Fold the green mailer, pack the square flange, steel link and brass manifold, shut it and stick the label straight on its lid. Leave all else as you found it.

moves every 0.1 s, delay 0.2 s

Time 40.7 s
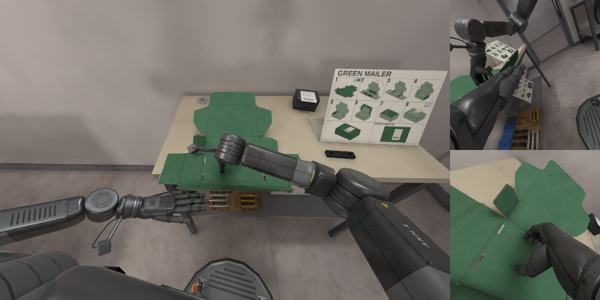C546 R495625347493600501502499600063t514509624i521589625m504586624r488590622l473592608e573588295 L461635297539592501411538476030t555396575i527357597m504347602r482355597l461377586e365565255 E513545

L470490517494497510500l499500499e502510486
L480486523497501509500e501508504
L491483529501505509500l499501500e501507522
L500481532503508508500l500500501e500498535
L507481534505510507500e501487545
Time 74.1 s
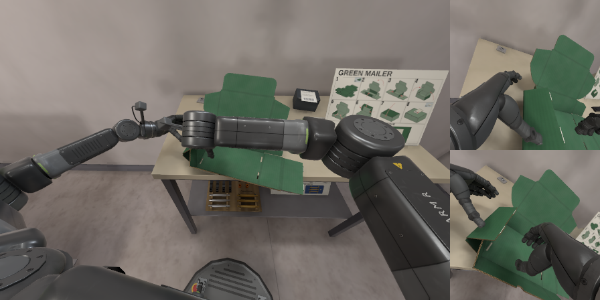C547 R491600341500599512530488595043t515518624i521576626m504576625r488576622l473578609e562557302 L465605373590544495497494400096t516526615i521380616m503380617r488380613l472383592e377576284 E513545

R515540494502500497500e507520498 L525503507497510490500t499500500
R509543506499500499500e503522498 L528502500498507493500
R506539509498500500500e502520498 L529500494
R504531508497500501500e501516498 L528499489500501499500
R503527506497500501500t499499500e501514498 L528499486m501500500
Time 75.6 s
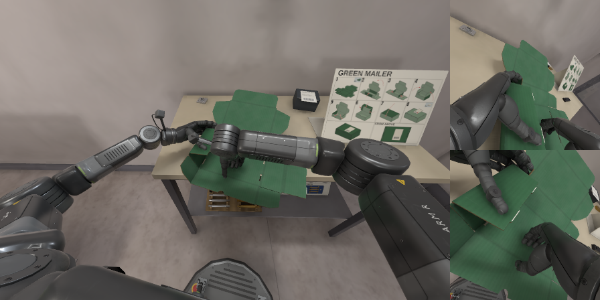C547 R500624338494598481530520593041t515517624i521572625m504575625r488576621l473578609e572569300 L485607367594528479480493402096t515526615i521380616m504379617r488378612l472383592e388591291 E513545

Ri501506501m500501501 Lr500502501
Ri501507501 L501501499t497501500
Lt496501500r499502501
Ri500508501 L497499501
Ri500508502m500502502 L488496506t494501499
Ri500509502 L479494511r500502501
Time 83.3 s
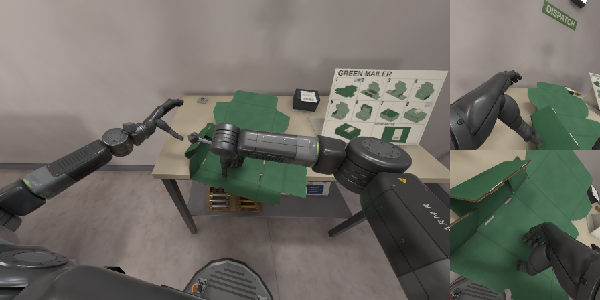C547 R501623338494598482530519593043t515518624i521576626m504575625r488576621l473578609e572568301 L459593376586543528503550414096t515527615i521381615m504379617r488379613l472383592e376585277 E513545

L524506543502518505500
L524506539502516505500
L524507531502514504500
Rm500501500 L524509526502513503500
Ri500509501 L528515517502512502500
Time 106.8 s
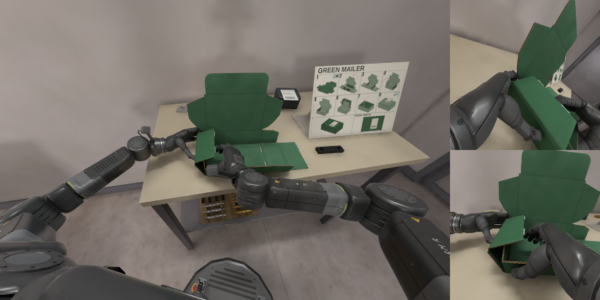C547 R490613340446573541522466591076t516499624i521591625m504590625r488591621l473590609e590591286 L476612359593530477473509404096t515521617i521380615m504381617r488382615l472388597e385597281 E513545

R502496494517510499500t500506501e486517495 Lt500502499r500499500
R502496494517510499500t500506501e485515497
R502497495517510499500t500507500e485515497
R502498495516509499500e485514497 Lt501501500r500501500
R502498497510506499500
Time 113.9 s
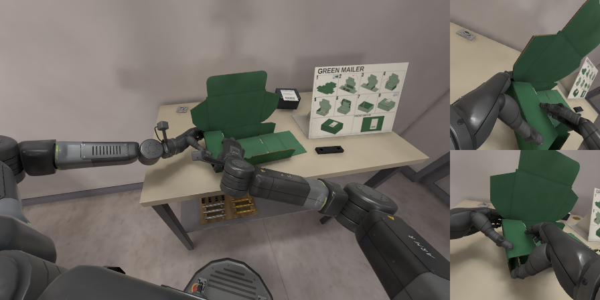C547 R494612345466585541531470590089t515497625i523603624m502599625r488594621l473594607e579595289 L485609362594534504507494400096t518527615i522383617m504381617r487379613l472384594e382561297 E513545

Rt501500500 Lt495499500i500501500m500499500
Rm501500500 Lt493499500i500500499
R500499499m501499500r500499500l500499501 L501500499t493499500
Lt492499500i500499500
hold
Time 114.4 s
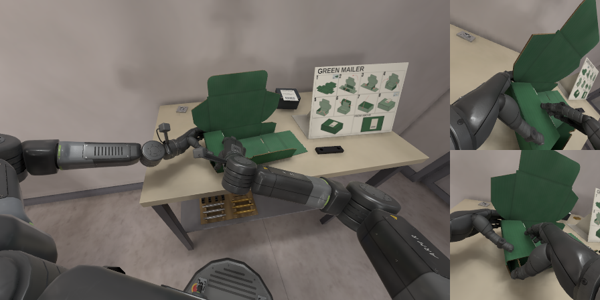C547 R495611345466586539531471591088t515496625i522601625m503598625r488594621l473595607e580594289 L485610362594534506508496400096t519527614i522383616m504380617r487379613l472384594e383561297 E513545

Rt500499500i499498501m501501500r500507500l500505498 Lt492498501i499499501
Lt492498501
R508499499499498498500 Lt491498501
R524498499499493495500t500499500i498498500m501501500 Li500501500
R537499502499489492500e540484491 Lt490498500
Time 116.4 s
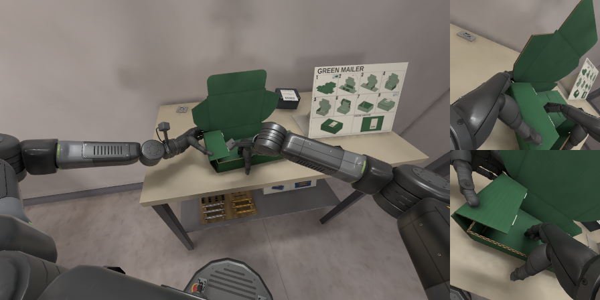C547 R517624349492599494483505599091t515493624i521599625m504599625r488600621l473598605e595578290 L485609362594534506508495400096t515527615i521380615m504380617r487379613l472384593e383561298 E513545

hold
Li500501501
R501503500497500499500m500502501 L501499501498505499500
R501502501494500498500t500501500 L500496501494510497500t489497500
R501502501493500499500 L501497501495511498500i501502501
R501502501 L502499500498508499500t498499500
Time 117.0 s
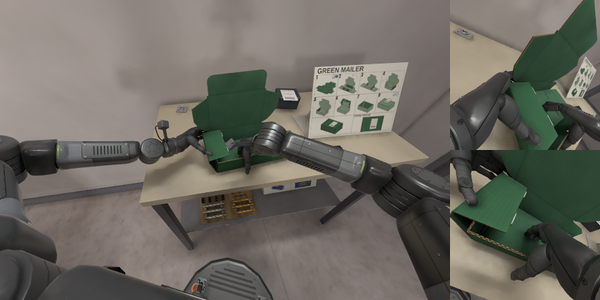C547 R517624349493600493483506598089t515494624i521599625m504599625r488600621l473598605e594578290 L485608362595532500503492400096t510526615i521379615m504379617r487379613l472384593e382562297 E513545

R501503500496501499500m501503501e496496503 L499500500501506499500t499500500e499538486
R501503500496500499500 L495501501502504499500t501500500i500503501
R501503499495500499500m500504501 L493502501501504499500t505501500l500499499
R501503499m500505501 L496500501501505498500t506501501
R501503500496500500500 L497500501502507498500t507502500
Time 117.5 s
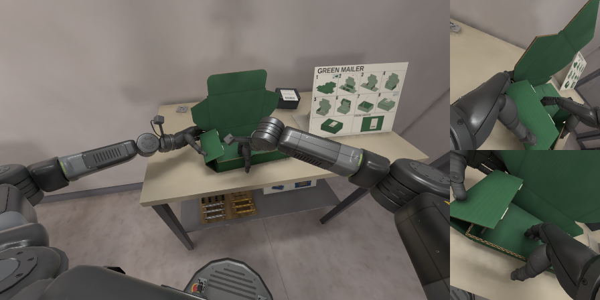C547 R517623350494599488484511598089t515494624i521599625m504598625r488600621l473598605e593575291 L483609362595530488491489401096t506524615i522380615m504379617r487379613l472384593e381578291 E513545

L493502502504511497500t505501500i499503501
Rt500501501m500505500 L491504503506515495500
L491506503509514493500
R501504499t500501501m500506500 L494508502513511492500
L498510501514505493500i500503502
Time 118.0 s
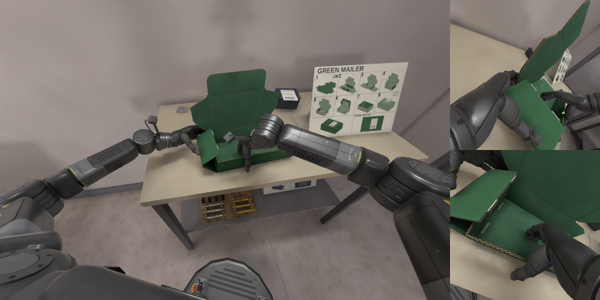C547 R516623350495599486483513598090t515494624i521599625m504599625r488600621l473598605e592575292 L479610363593526472472497404096t515526615i521380615m504380617r487379613l472384593e385590288 E513545

L502509499513499494500e514528488
L505506497509492497500e506522483
Rt501503500 L508503496504487499500e499515480
L510498495497485501500e491502484
L512494495493484501500i499504502e484488492
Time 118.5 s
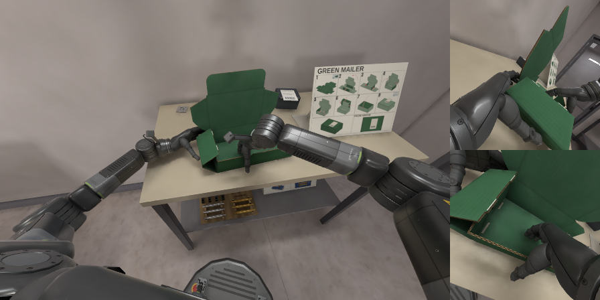C547 R516623349495599485483514598091t515493625i521599625m504599625r488600621l473598605e592575292 L479614363595523478473519406096t515526615i521379615m504380617r487379613l472384593e392604284 E513545

L514492495492483501500e480473502
L515492495492484502500
L513492496493487502500t501500500
Rt500499500 L510492497495490502500i501503502
Rm500505500 L507492497495492503500i502503502
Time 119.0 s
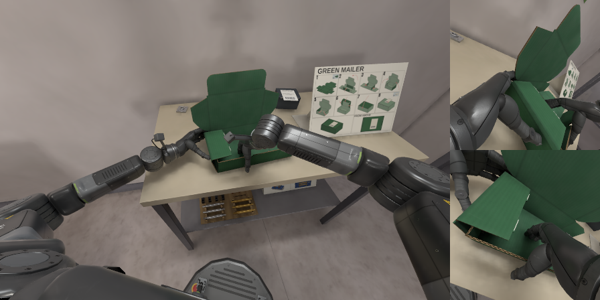C547 R517623350495599486483513598089t515495624i521599625m504599625r488600621l473598605e592575292 L485612362597524502500508400096t514526615i519380615m504380617r487379613l472384593e385596282 E513545

L505492498494494506500t502500500
Rt500501500 L505491499493496508500i503503502e501454522
L505492500493496508500e504456521
L505496500497496508500t504501500i502502501e505470515
L505500499501496507500e505485510
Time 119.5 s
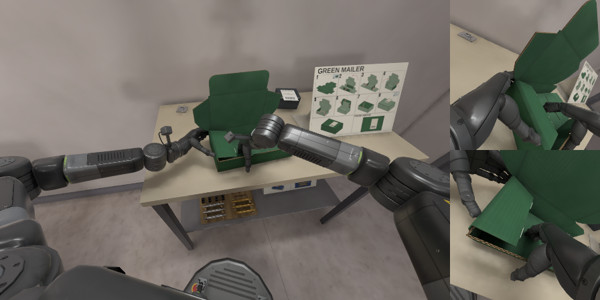C547 R517622350495599486484513598091t515494624i521599625m503600625r488600621l473598605e592574292 L487609362594532510512497401096t513526615i521381616m504380617r488379613l472384593e382574293 E513545

Rm501504501 L504501499t502500500e504494506
R499504498t501501501 L503499499502498502500i502501500
Rm502503501 Li502500500
Rm502502501 Lt499499500
Rm503502501 Li501500500
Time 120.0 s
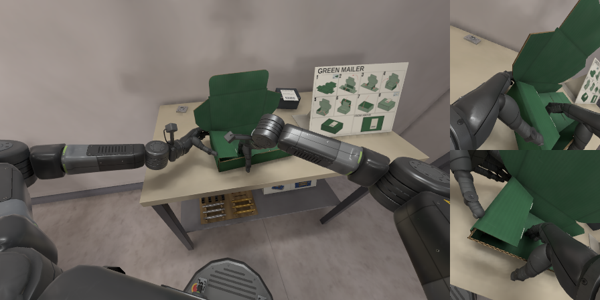C547 R517623350495599486484513598092t515493624i521599625m502601625r488600621l473598605e592575292 L488610363591539514516497401096t517527614i522382616m504380617r488379613l472384593e384566298 E513545

Rm503501501 Lt498499501i501500500
R499504499496500500500t501502501 L503497500501501499500
R499504499493500499500m503500500 L503496500500504496500t498499501e499501499
R499504500492500498500t501503500 L504496500499503495500e500501500
R499504500491499498500 L504496500498499495500t499499500i500500501e501501501
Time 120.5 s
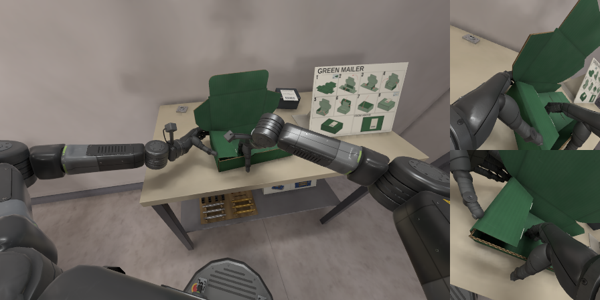C547 R517622350495599484484515598092t515493625i521599625m503601626r488600621l473598605e592574292 L488609363592537511514496401096t516527615i522381616m504380617r488379613l472384593e383566298 E513545

R499504499492499499500m503499501 L505497500499497496500e502502502
Rt500501500 L505498499500496497500i500501500e503502503
L505500499502497498500i500501500e503502503
Rt499500500 L504501499503499499500e502503502
Rm502499502 L503503499503500500500e500504500
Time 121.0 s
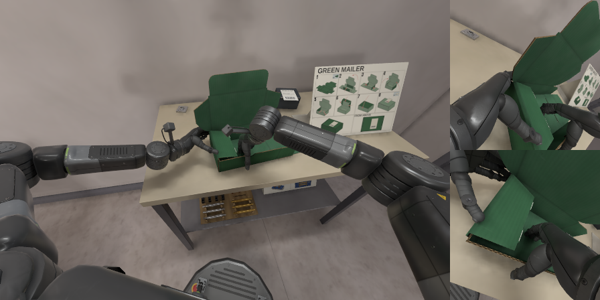C547 R517622350498597477485522596089t516495624i521599625m504601625r488600621l473598605e589572294 L489608363595530513516493401096t515526615i522380615m504380617r488379613l472384593e384567298 E513545

L502503499503500501500i499501501e501505500
L502503499
Rm502498502 Lt494499501i499502501
hold
Lt492499500
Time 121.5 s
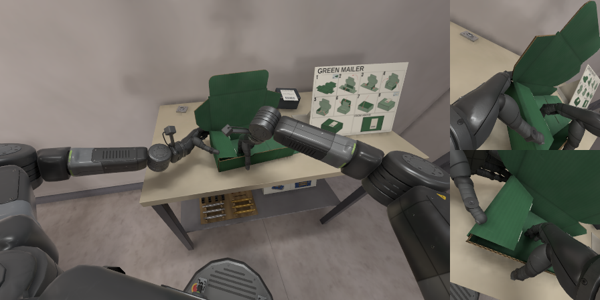C547 R517622351498597477485522596090t515495624i521599625m504600625r488600621l473598605e588572294 L489609364595529514516497401096t520527614i521380615m504380617r488379613l472384593e384569298 E513545

Lt491499500i500501500
R499505497 Lt490499500
R499499497497500501500t499500500
R500493497499500502500m502498501 Lt489498500
R502487498503500505500 Lt488498501
R505483499507500507500t501500500m499500499
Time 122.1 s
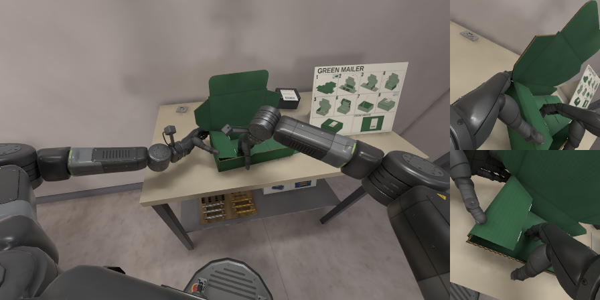C547 R517621350498597477485522596090t515495624i521599625m505600626r488600621l473598605e588572294 L489609364595529514516497401096t519527614i521381615m504380617r488379613l472384593e384568298 E513545

R507484499510500508500 Lt487498501
R506486500510500507500 Lt487498500
R504491500506500505500m499501499 Lt487498500i501500500
Lt486497500
hold
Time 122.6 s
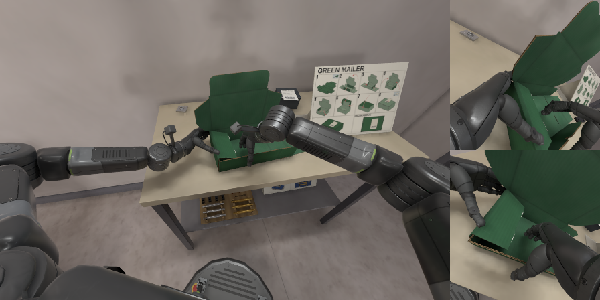C547 R518614350487599489483509598089t515495624i521599625m505599626r488600621l473598605e596573290 L489609363595529514516496401096t518527615i521381615m504380617r488379613l472384593e384568298 E513545

Lt485497500
Li500500501
Lt485497500
Lt485497500
R500500500 Lt484497500
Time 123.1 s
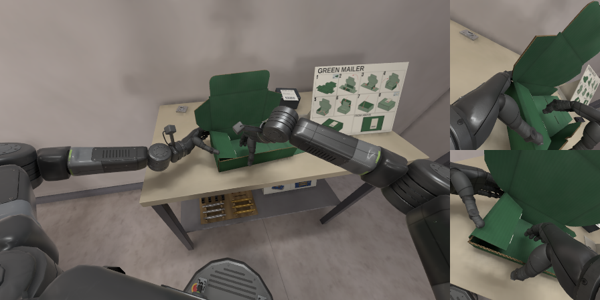C547 R518614351485598491483507598090t515495624i521599625m504600625r488600621l473598605e597573289 L489609363595529514516496401096t517526615i521380615m504380617r488379613l472384593e384568298 E513545

hold
Lt484497500
hold
Lt483497500i500502500
hold
R500487499502499501500
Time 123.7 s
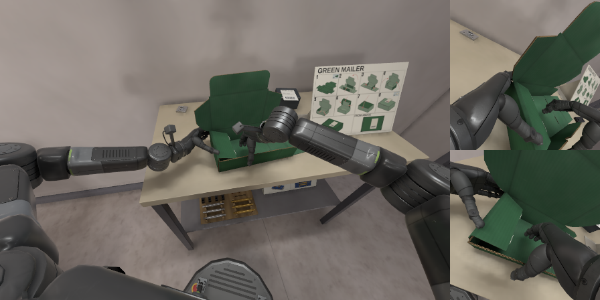C547 R518614351485598491483507598090t515495624i521599625m504600625r488600621l473598605e597573289 L489609363595529514516495401096t517527615i521380616m504380617r488379613l472384593e384568298 E513545

R499469500504498504500e506487499 Lt483496500
R491463506504498508500e500487503 L501503497503500501500
R480473514502499510500e488494509
R470488521500500510500e477502513 L501503498i501500501
R466500525499500510500
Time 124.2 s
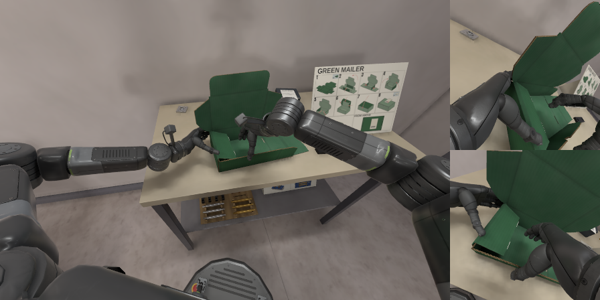C547 R516604352480598494481502598090t515495624i521599625m504600625r488600621l473598605e598570290 L489609363595529514516495401096t516526615i521381615m504380617r488379613l472384593e384568298 E513545

R474513519499501508500
R487525509 Lt482497499
R497528501
R500523499
R500514499
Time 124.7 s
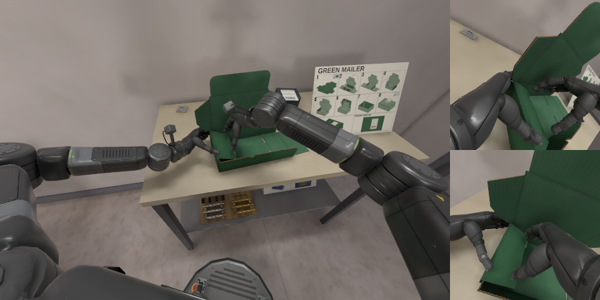C547 R502607361467594493481500598090t515495624i521599625m504600625r488600621l473598605e587574294 L490609363595529513515495401096t516526615i521380616m504380617r488379613l472384593e385568298 E513545

R500506499
Rt499500500 Li500501500
hold
hold
R499504498
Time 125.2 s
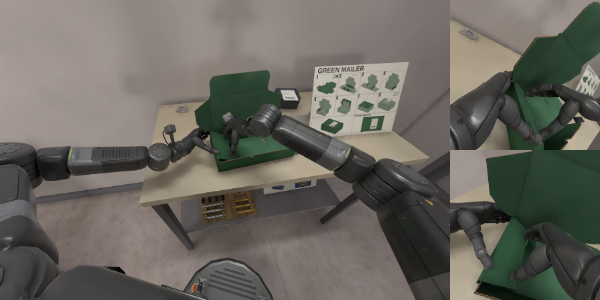C547 R502613361466594493481500598090t516494624i521599625m504600625r488600621l473598605e586578293 L490609363595529513515495401096t515526615i521381616m504380617r488379613l472384593e385568298 E513545

R496508497 Li500499500
R495510497
R494510497t499501501
R493510496501500499500
R491511496501500497500 Lt482497500i501502501
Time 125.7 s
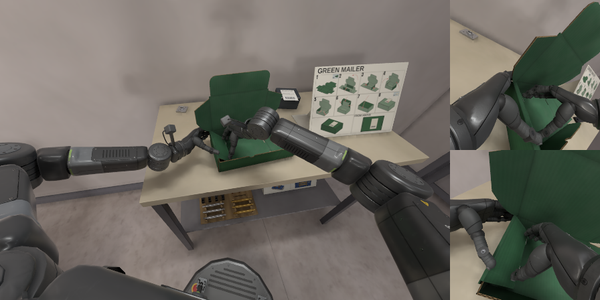C547 R500616361466594493481500598091t514493624i521599625m504600625r488600621l473598605e585579293 L490609363595529513515495401096t515526615i521379615m504380617r488379613l472384593e384568298 E513545

R489512495501500496500t503503501
R487513494501500496500t504504501
R485514493501500496500e488501504
R483515493501500496500t508505501i503501500 Lt483497499
R481516492500499496500t511506502i503501500 Li501502501
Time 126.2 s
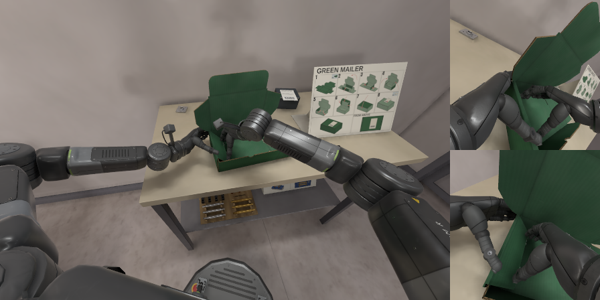C547 R497617361471596495482500598093t509491623i518599625m504600625r488600621l473598605e581579295 L489609364595529513515495401096t514526615i521380615m504380617r488379613l472384593e384568298 E513545

R481515493t512507502i504499501
R485512494500499499500t513507502i504498501 Lt486496500
Rt513507502i505497501
Rt514508502i505496501 Lt488496500
Rt515508502 Li500503501
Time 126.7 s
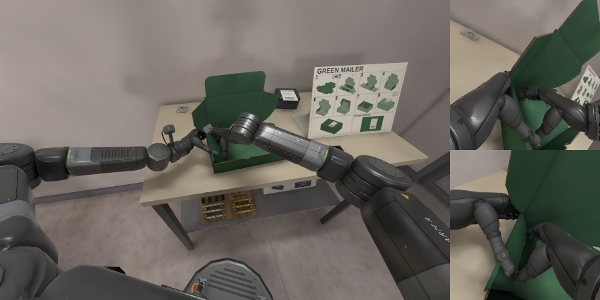C546 R493620360477597496482499598094t509492623i517602625m504600625r488600621l473599605e577578297 L489609364595529514516495401096t512527615i521380615m504380617r488379613l472384593e384568298 E513545

Rt516509502i506495502 Lt489497500
R496503497500500502500t517509502i506494502 Lt490497500
R503497498499501503500t518510502 Li501502502
R508489499499501504500t517510502i506493502 Lt490497500
R511481499499501504500t515508502i504494501 Lt490497500
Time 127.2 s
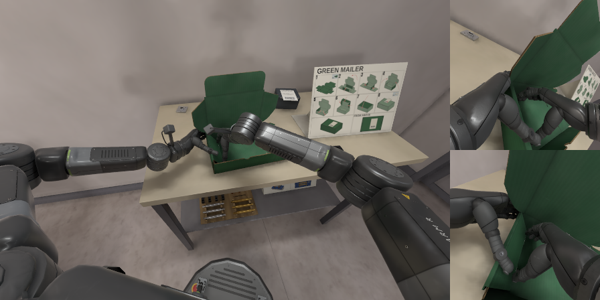C547 R494619360476597496482500598093t512493624i521602625m504600625r488600621l473599605e578578297 L489609363595529513515496401096t513526615i521381615m504380617r488379613l472384593e384568298 E513545

R510477498499500503500i499500500 Lt490497500
R508474496497499502500t503501500i496503499
R504474494494499502500t494496500i496504499 Lt490498500i499502501
R502474493493498501500t489493499
R500480493494498500500t489494499
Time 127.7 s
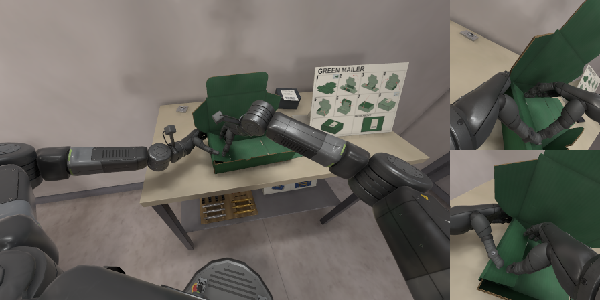C547 R498609358472596492481503598082t528502626i522598626m504600625r488600621l473599605e583575295 L489609363595529514515496401096t514525615i522381616m504380617r488379613l472384593e385568298 E513545

R500488496 Lt491498500
Lt491499500
Li499501500
hold
R501500498t499501499i500497500m500497500r500497500l500498501 Lt491499500
R502499494501502501500t499507499i500492500m500491500r500491500l500493503e504498499 Li500499500
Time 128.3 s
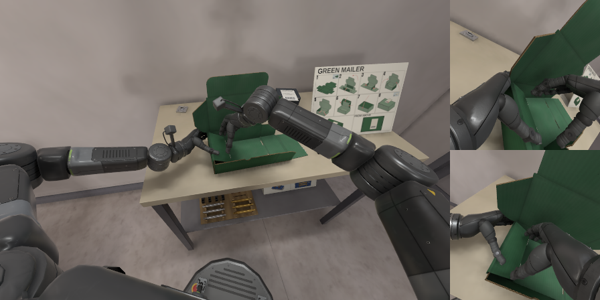C547 R498603356472595485479510597090t516495625i521599625m504600625r488600621l473599605e583571297 L490609363595529514515496401096t514526615i521382616m504380617r488379613l472384593e385568298 E513545

R503499489501505501500t500511500i500488500m500487500r500488500l500490504e508498498
R503498486502506501500t500512500i500489500m500488500r500488500l500489502 Lt491499500
R503499486502506500500t500504500i500499500m500499500r500494500l500496501
R502499486502505500500t500515499i500494500m500497500r500495500l500497500
R503499486502505501500t500503500i500496500m500496500 Li501501500
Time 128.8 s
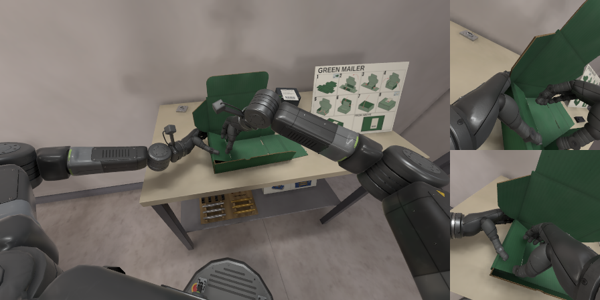C547 R499602352470595489486507599064t515507624i521586626m504586625r488586621l473586610e586570295 L489609363595529514515496401096t515526615i521380616m504380617r488379613l472384593e385568298 E513545

R503499486502506501500t500502500l500498500
R503499486502506501500t500507500i500496500m500497500 Lt492499500
R502499486501505500500t500499500i500499500m500499500 L501502498
R502499486501505500500
R502499486502505500500
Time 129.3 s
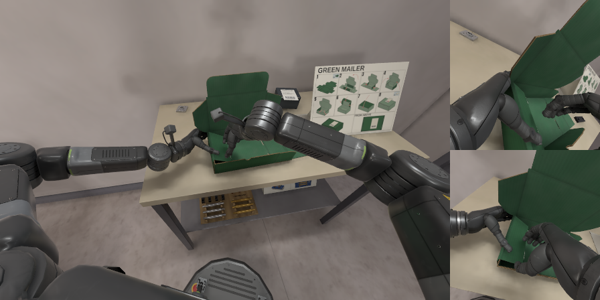C547 R500602345468595495496503600050t515516624i521581626m504582625r488583621l473584609e589572294 L489609363595529514515496401096t515526615i521381615m504380617r488379613l472384593e385568298 E513545

R503500486502505501500 Li500499500
R502505491
R501511497500501500500
R501514501
R500515501e499505499 Li499501500
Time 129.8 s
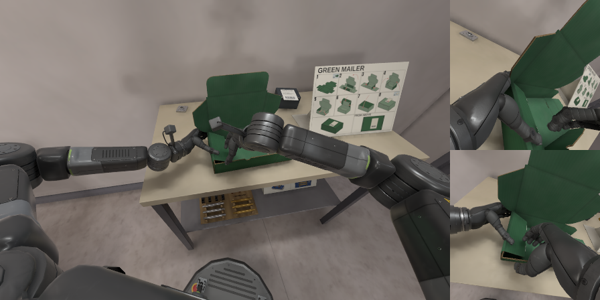C547 R501604340467594500503501600055t515512624i521581626m504582625r488583621l473584609e591574293 L489609363595529514515497401096t515526615i521380615m504380617r488379613l472384593e384568298 E513545

R501515501
R501513501499500500500
R500510504496500500500
R498505508493500501500
R498503511491499501500
